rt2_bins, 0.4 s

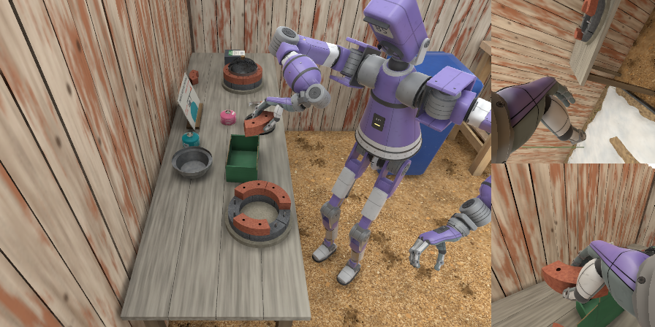R 512 -203 399, 62 -16 -77, 3 -97 23, 40, tips 14 18 124, 21 74 125, 4 73 125, -12 74 121. L 380 449 152, 52 33 -79, -68 72 -15, 62, tips 15 -9 125, 21 -85 126, 4 -85 126, -12 -86 122. Base. Camera 1201 535 1109, -48 -57 -67, -77 64 1

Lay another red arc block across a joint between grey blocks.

0 138 164 100 128 128 137 187 128 128 128 128 128 128 128 128 128 128 128 129 128 128 128 128 128 128 91 128 128 128 128 128 128 128 128 128 128 128 128 128 128 128
